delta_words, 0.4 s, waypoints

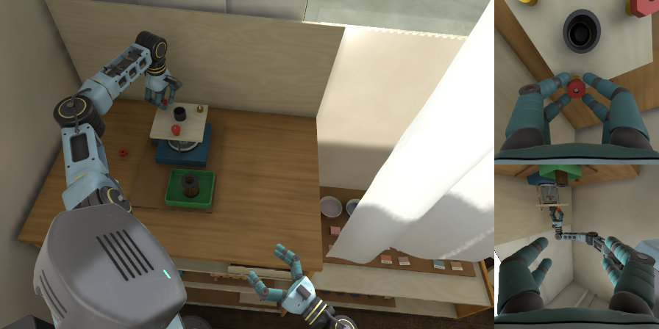R 93 832 274, -71 0 70, -70 0 -71, 80, tips 19 -48 131, 19 48 131, -19 48 131, -19 -48 131. L -238 848 829, 0 100 0, -50 0 -87, 17, tips 18 16 131, 19 -16 131, -19 -16 131, -19 16 131. Base. Camera 1052, 4 82 57, 100 -5 0

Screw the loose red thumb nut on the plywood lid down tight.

R right 0t500500500i500500500m500500500r500499500 L left 1 ccw 63 open 1t500501500i500500500m500500500r500500500 B500500500
